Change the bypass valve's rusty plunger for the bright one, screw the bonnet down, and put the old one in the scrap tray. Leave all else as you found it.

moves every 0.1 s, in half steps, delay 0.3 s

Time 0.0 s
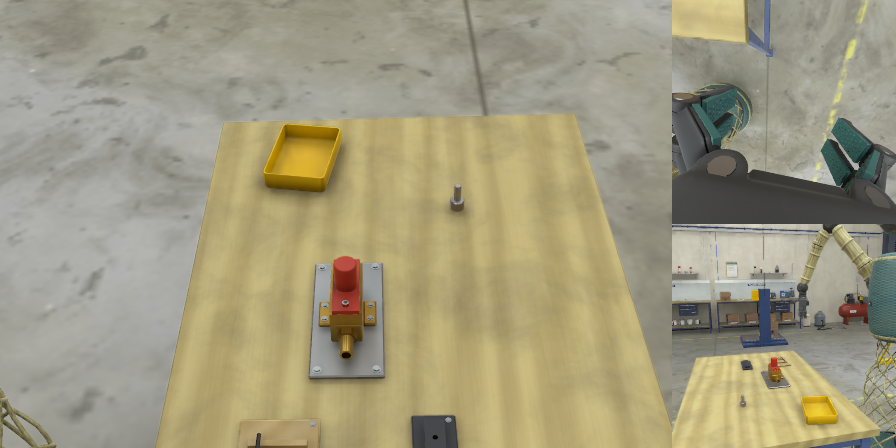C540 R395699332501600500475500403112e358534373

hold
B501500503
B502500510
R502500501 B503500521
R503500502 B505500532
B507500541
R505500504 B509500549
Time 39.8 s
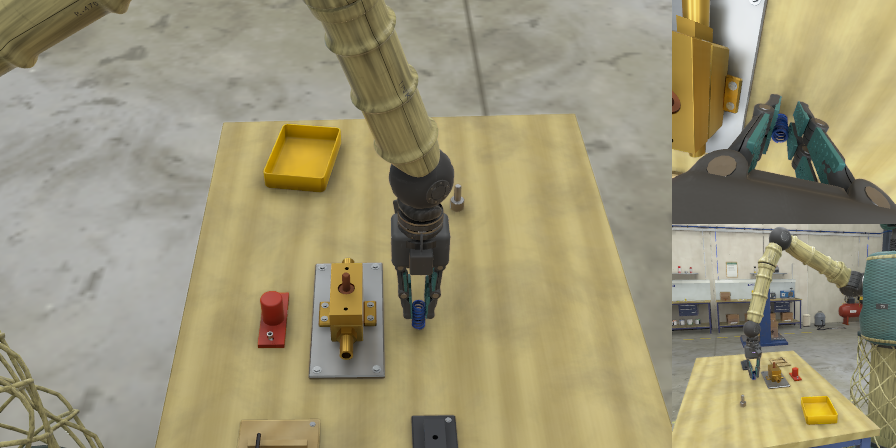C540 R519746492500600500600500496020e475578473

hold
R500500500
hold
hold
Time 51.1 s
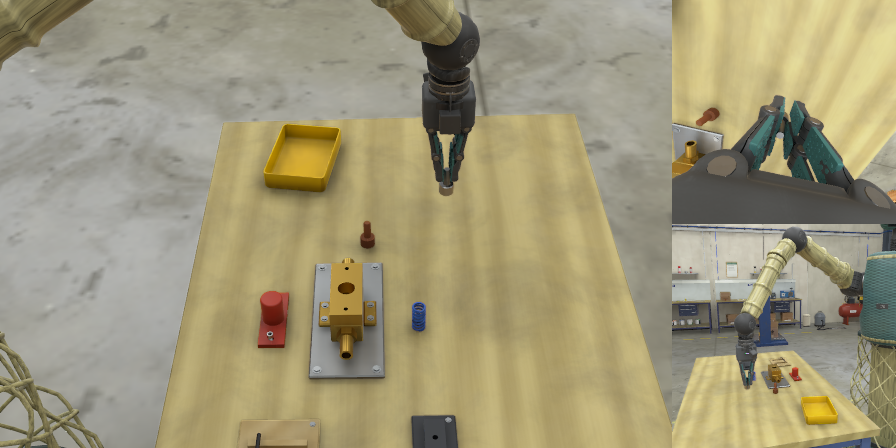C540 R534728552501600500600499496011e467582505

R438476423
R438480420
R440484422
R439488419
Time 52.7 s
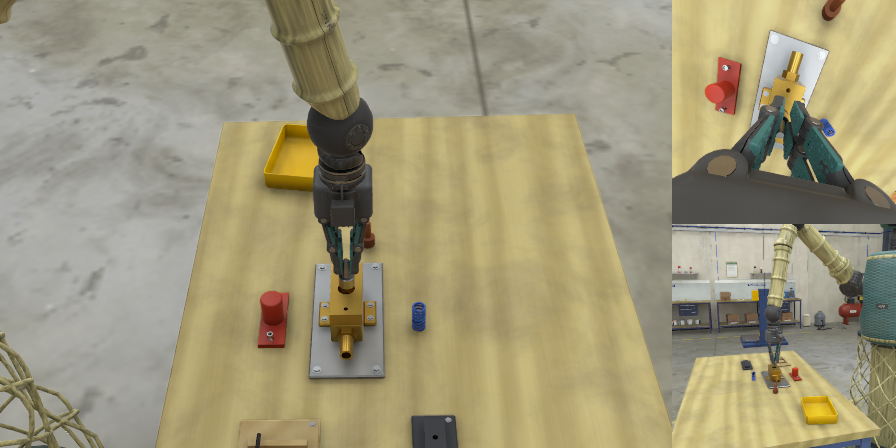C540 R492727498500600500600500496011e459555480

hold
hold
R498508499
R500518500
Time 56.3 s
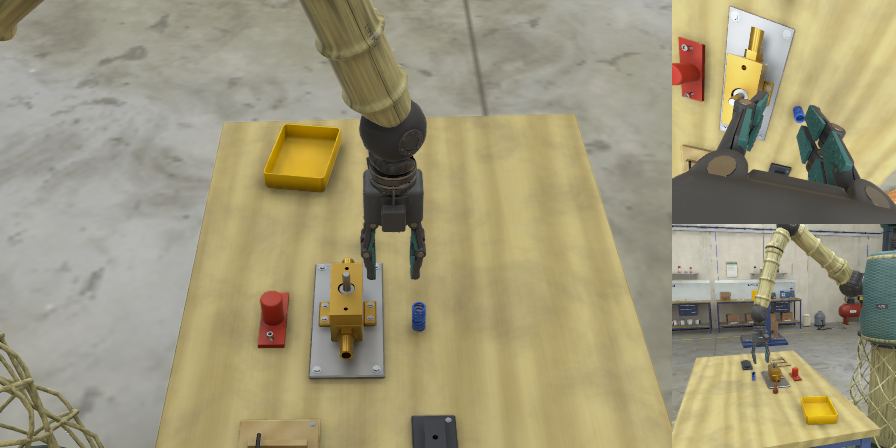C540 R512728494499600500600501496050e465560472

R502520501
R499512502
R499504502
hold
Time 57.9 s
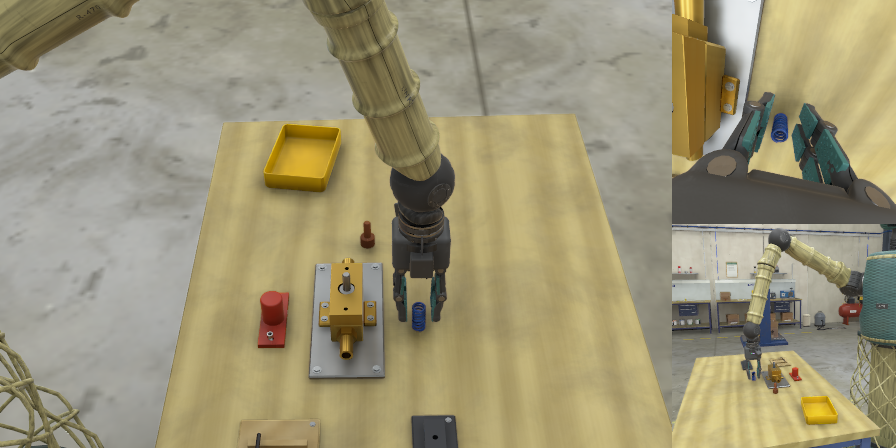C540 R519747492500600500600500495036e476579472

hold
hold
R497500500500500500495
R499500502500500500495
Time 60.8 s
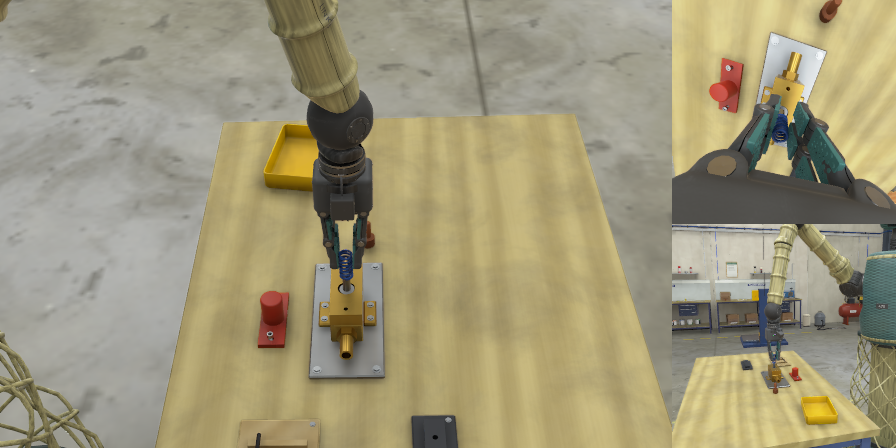C540 R492724498500600500600500495020e458553478

R502528501
R499516502
R497502500501500498504
hold
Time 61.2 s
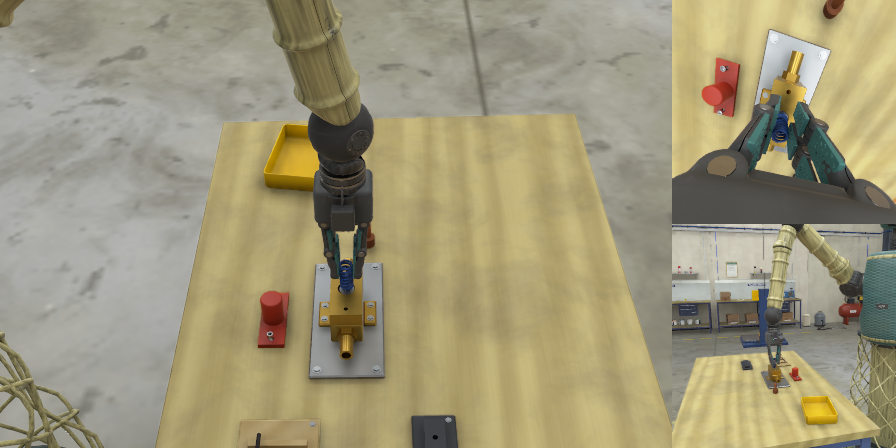C540 R493730498499600500600501495020e461557480

R500502500500500500500
hold
hold
R500500500
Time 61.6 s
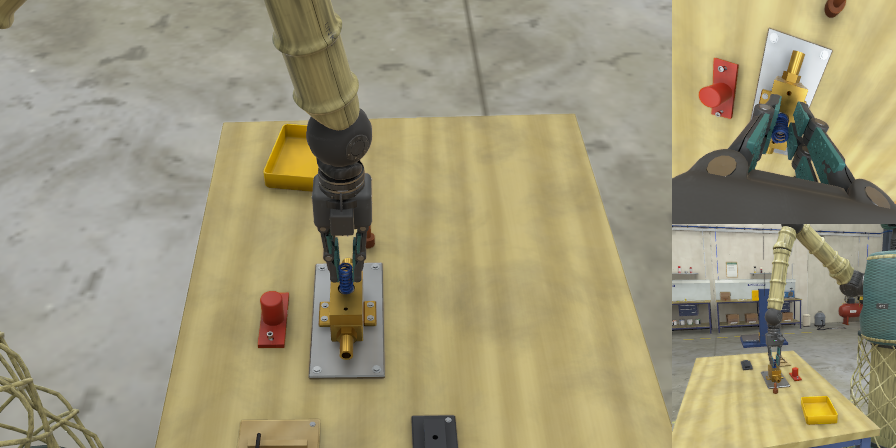C540 R492731498500600500600500495020e462558480

hold
hold
hold
hold
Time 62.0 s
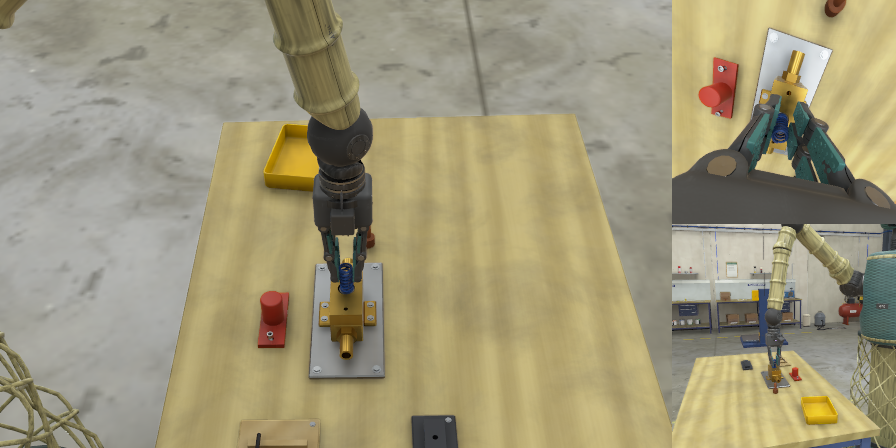C540 R492731498500600500600500495020e461558481

hold
hold
hold
R500500500500500500514
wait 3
R499498502
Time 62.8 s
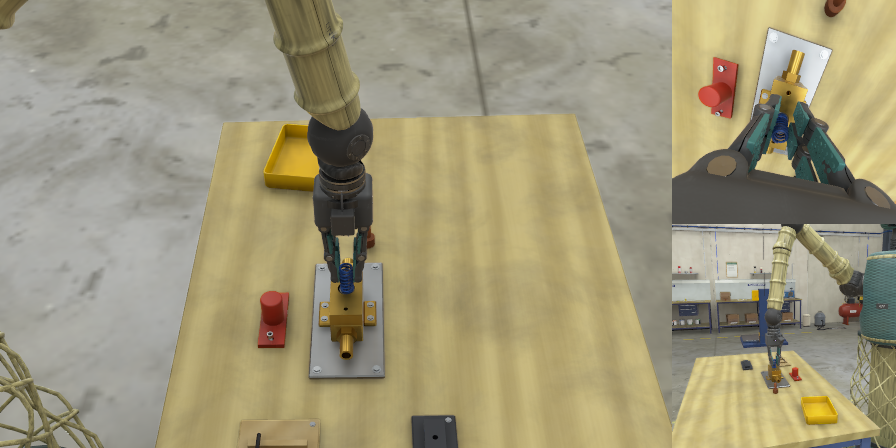C540 R492731498500600500600500495020e462558480

R499480502
R499452502500500500522
R474446497
R435460492
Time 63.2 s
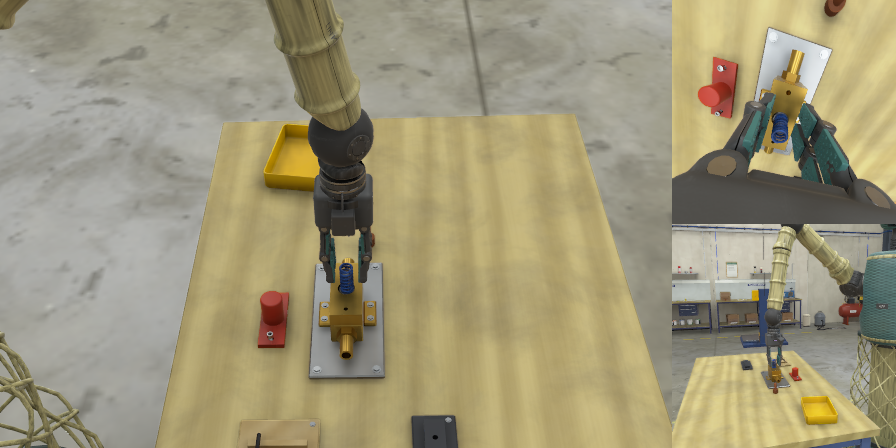C540 R492731498500600500600500495034e462558480

R409490489
R402518489
R410540488
R426556490
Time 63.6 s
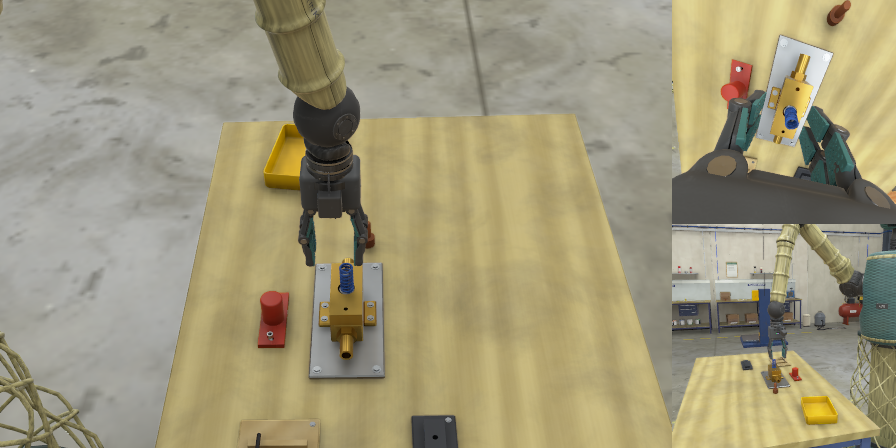C540 R486721497500600500600500495056e454549479

R449554493
R474540497
R491526498
R498514499
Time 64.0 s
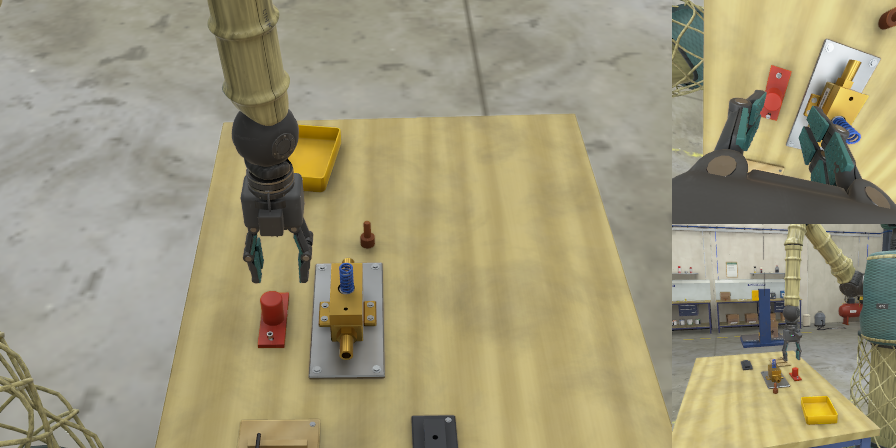C540 R467729495500600500600500495056e454552489

R500506500
R499502502
hold
hold
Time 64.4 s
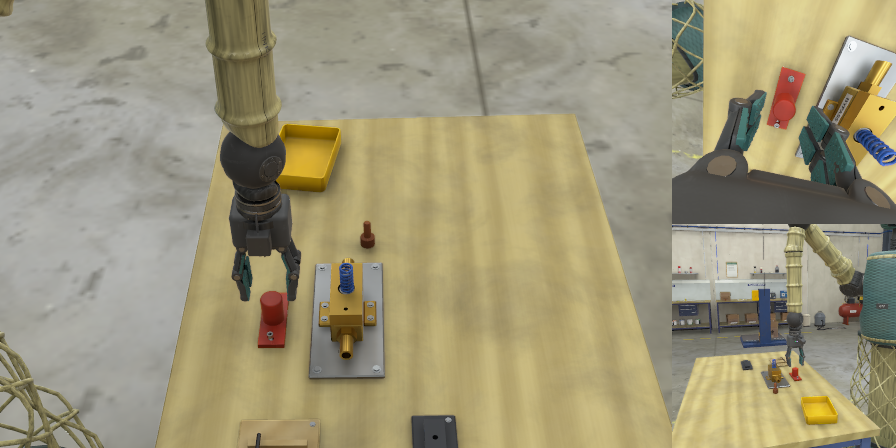C540 R463735494500600500600500495056e457558493

R500504500500500500494
R500524500
R502544501
R502546501
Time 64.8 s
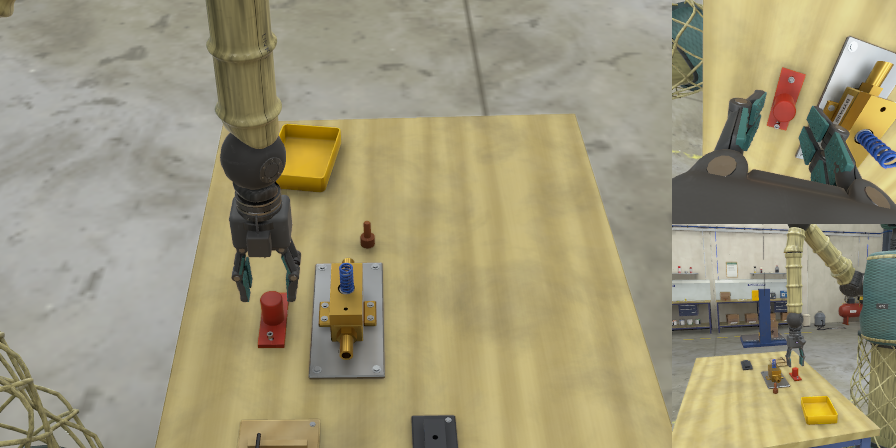C540 R463736494500600500600500495056e457558493

R500534503
R497516500
hold
hold
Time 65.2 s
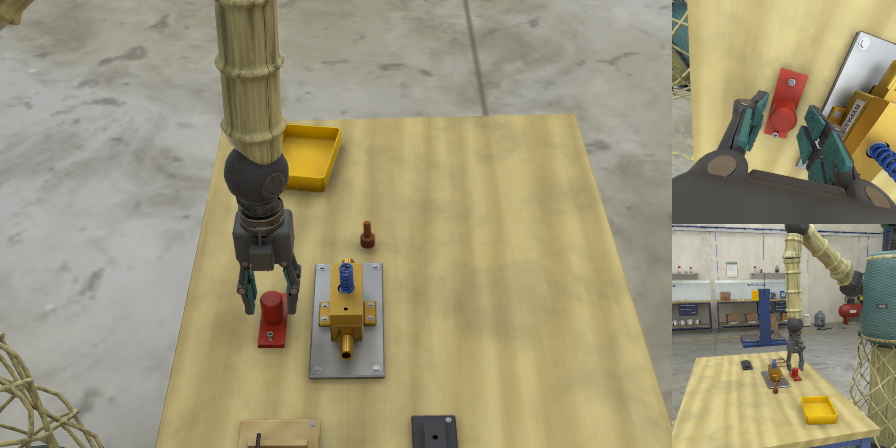C540 R464744494500600500600500495050e462566497

R502500501500500500470
R502500501
hold
hold
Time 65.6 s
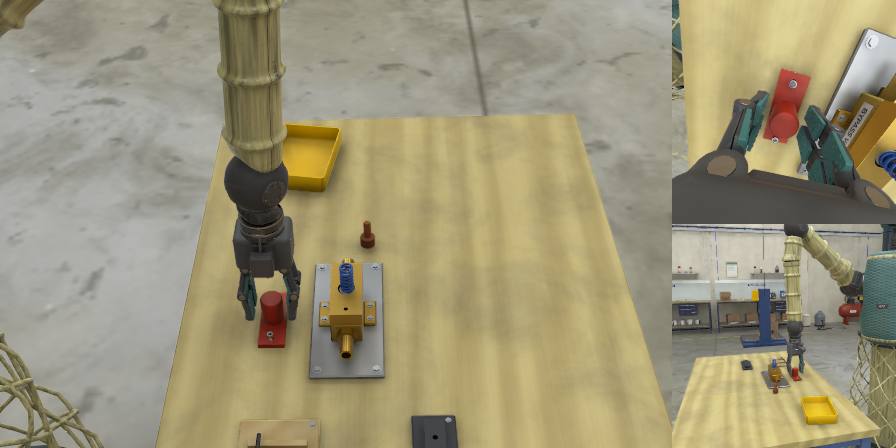C540 R463746494500600500600500495050e463568498

hold
hold
hold
hold
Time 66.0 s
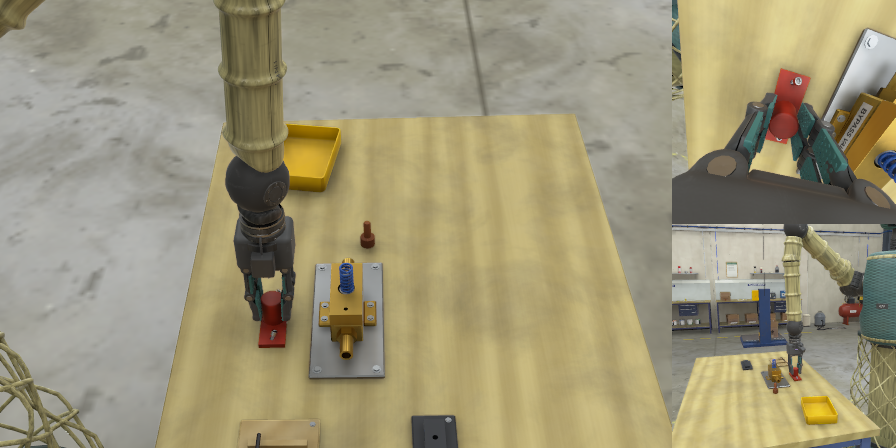C540 R464746494500600500600500495031e463568497

hold
hold
R500486500
R500466500
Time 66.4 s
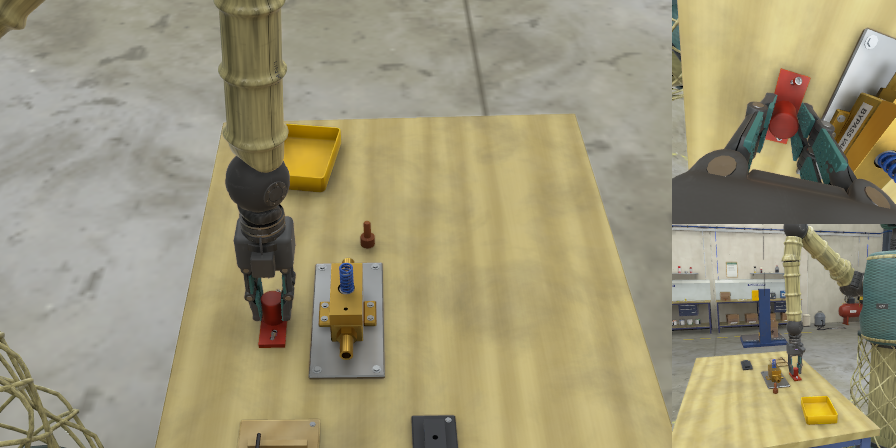C540 R464746494500600500600500495030e463568497

R498436499
R503412500
R520402500
R541406499
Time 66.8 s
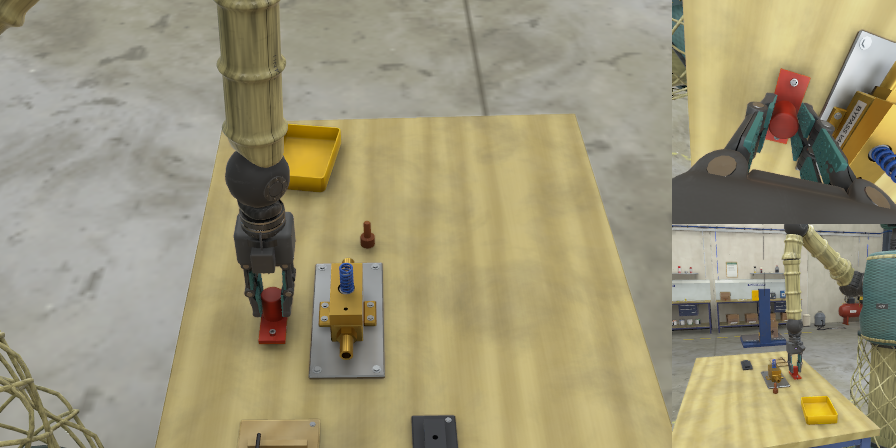C540 R464742494500600500600500495030e461565496

R564418500500502500500
R581432500
R593450502498502499500
R593470502
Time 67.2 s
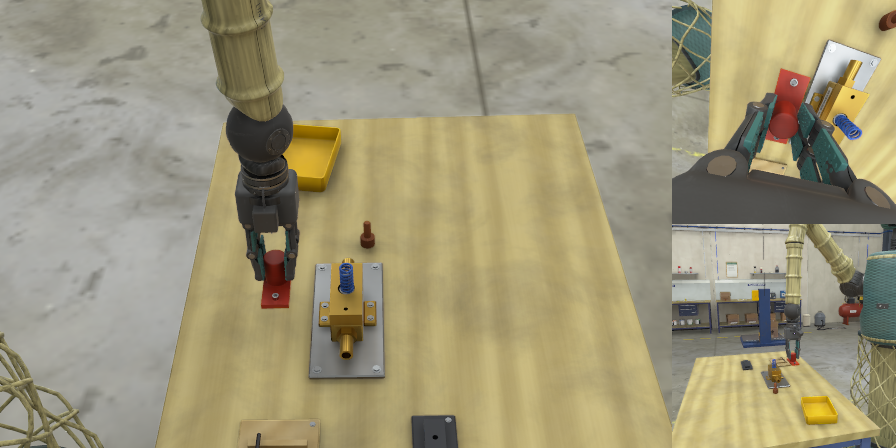C540 R468722494500600500600500495030e450547484

R566504501e524522489
R536534500e532534508
R513536500e525530517
R502524501e514518511
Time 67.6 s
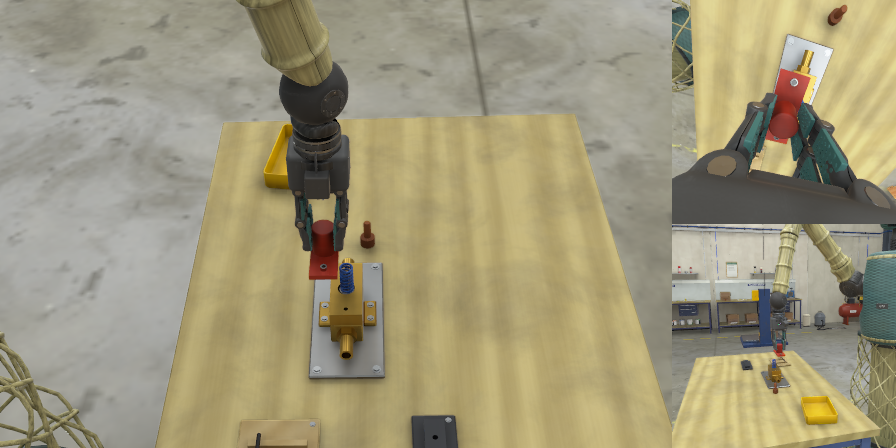C540 R487711494500600500600500494030e449542472

R499514502e509512507
R497510500e508510506
Re505506504
R500502500
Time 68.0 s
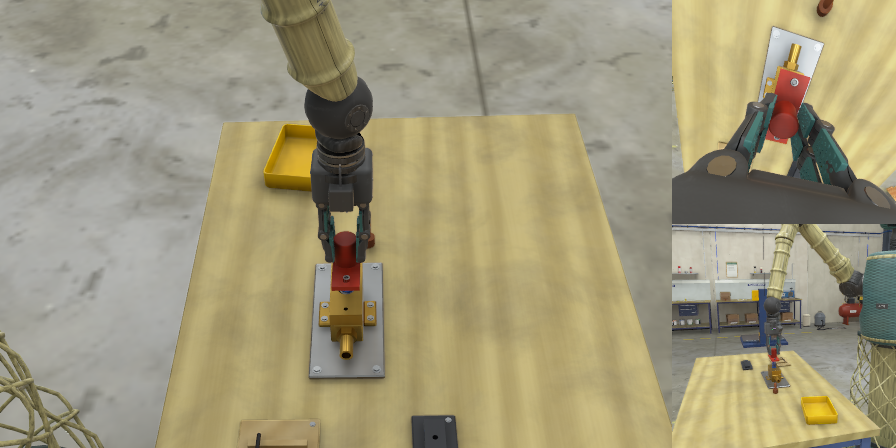C540 R492718494500600500600500494030e454548474

hold
hold
R499516502
R499534502
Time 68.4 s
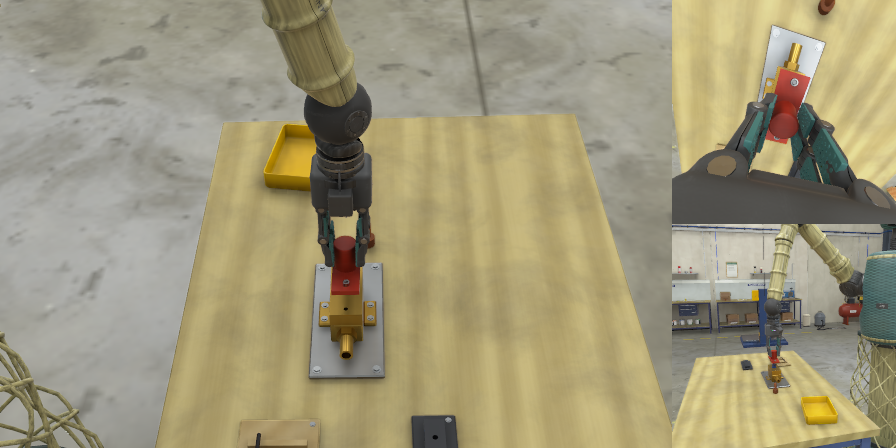C540 R492719494500600500600500494030e455549474

R500534500
R500524500
R497510500
hold
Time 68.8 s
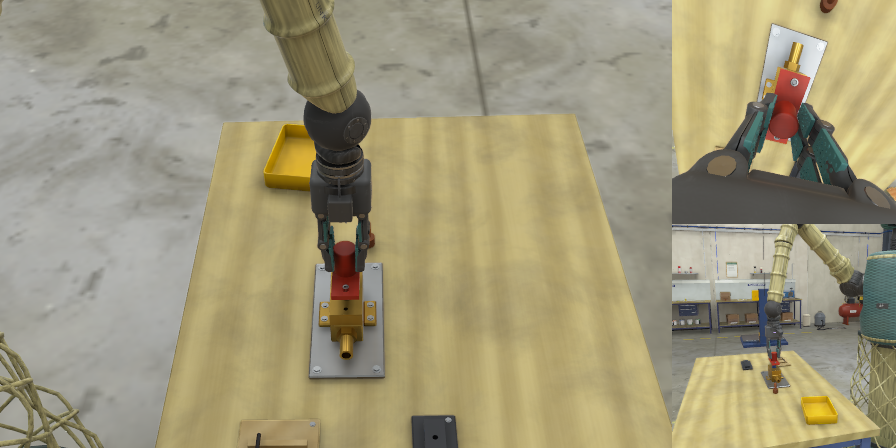C540 R492722494500600500600500494030e458552476

hold
hold
R498502499
R495502496
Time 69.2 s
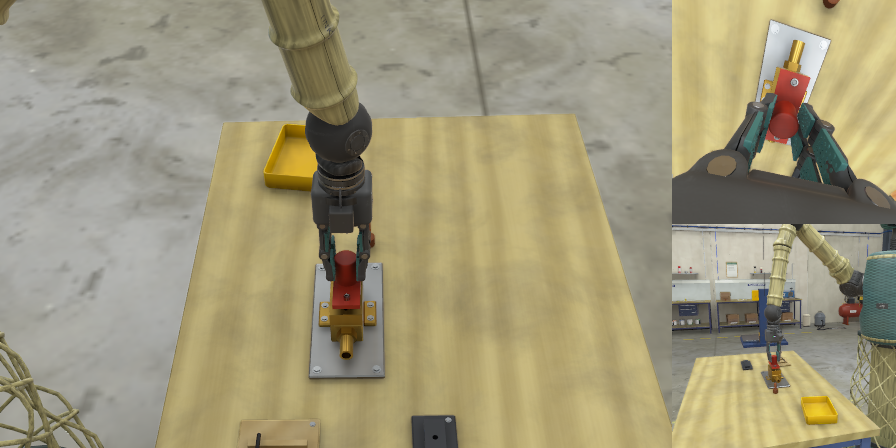C540 R492726494500600500600500494030e459554477

R494504498
R497506500
R499508502
R500508500
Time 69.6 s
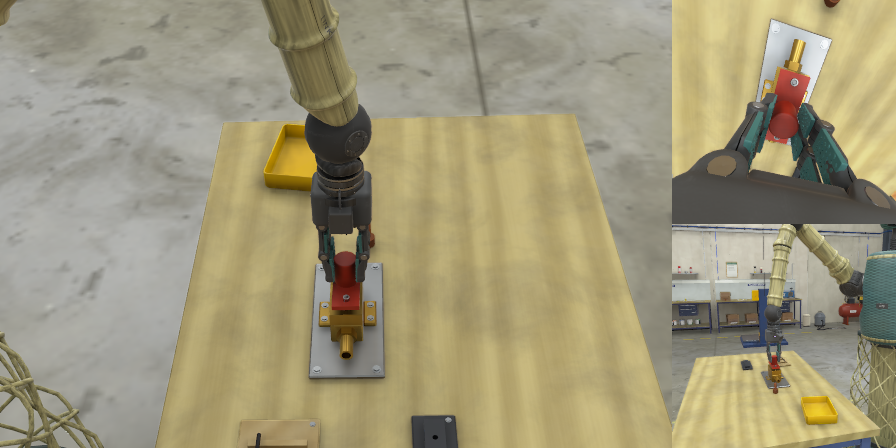C540 R492727494500600500600500494030e460555477

R500506500
R500504500
hold
hold
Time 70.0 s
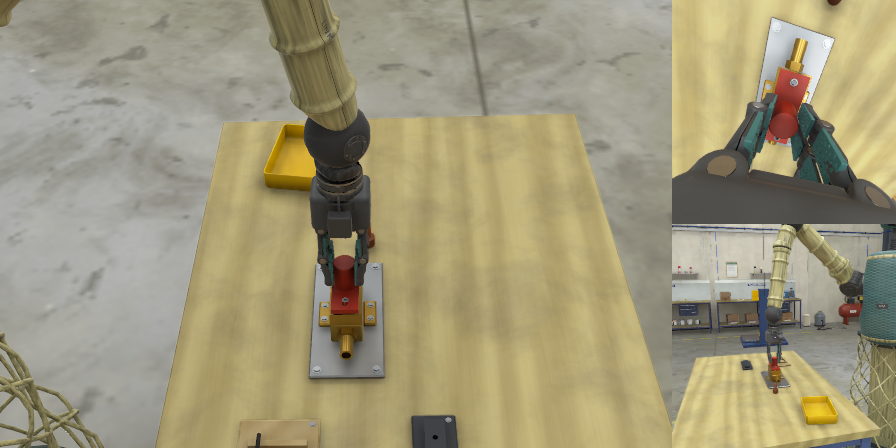C540 R492729494500600500600500494030e461556478

hold
R500502503500498500500
hold
R500502500500500500515
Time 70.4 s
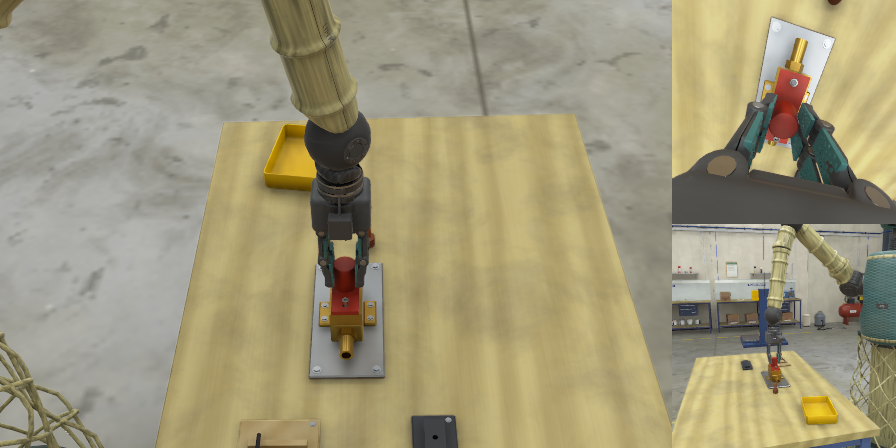C540 R492729494500600500600500494030e461557477

hold
hold
hold
R500492500
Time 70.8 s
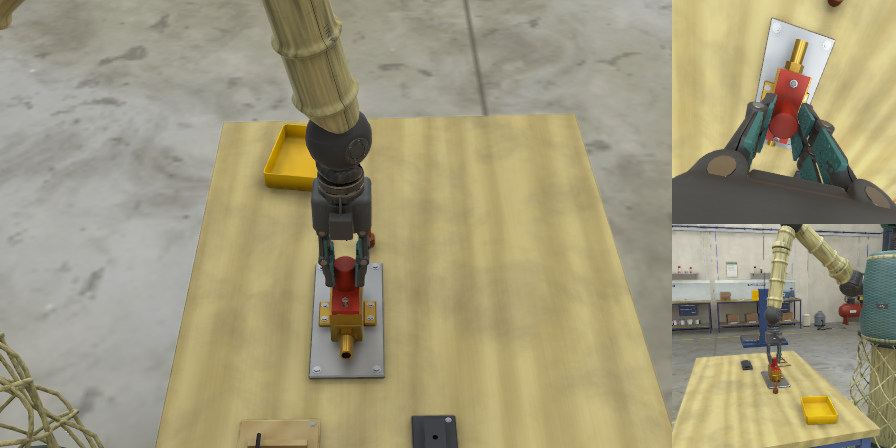C540 R492729494500600500600500495034e461557477

R499468502
R499444494500500500471
R497452459
R497482426
